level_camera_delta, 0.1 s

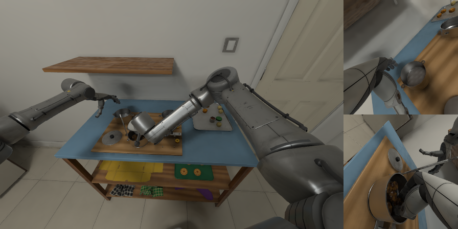R -181 507 469, 20 89 41, -91 1 42, 13, tips 15 28 134, 17 66 136, 7 48 71, -11 46 63. L -403 438 600, 0 100 1, -36 1 -93, 104, tips 6 32 120, 25 -134 120, 7 -133 121, -11 -135 117. Base. Head -14 38. Camera 553, 0 62 79, 100 0 0

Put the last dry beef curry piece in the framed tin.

R500494500500500500501t500499500i500501500m500500500r500500500 Lt500501499m500499500 B500500500
